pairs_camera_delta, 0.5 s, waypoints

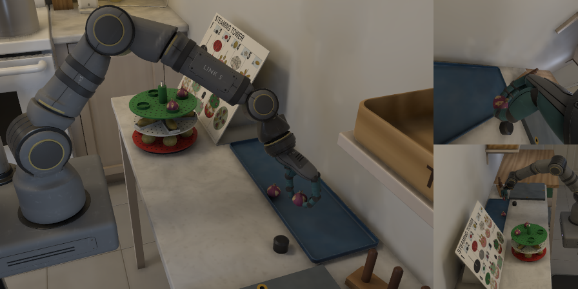R 176 111 881, 0 85 53, 79 32 -52, 24, tips 12 20 105, 18 57 105, 3 56 105. Base. Camera 639, 1 -85 -53

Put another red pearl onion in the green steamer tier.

position x=-111 y=-137 z=+108 rotation rx=+0.0 ry=-7.6 rz=-4.2 grip=-15 thumb thumb_x=+0 thumb_y=+8 thumb_z=-2 index index_x=+0 index_y=-4 index_z=-1 middle middle_x=+0 middle_y=-3 middle_z=-1 | base forward=+0 left=+0 turn_left=+0.0
